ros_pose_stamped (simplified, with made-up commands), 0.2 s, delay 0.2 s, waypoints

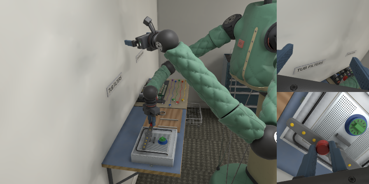R 707 -29 144, -1 -1 -100, -47 88 0, 24. L 782 117 697, 38 -92 -7, -91 -39 13, 110. Camera 935 1117 884, -12 -90 -41, -98 17 -7
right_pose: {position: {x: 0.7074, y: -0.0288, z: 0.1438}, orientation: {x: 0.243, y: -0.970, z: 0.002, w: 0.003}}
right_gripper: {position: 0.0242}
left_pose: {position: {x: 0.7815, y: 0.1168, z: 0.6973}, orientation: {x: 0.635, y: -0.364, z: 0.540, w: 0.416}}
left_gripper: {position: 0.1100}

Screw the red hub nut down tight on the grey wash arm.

right_pose: {position: {x: 0.7396, y: 0.0167, z: 0.1357}, orientation: {x: 0.327, y: -0.945, z: 0.000, w: 0.002}}
right_gripper: {position: 0.0002}
left_pose: {position: {x: 0.7817, y: 0.1162, z: 0.6977}, orientation: {x: 0.635, y: -0.364, z: 0.541, w: 0.415}}
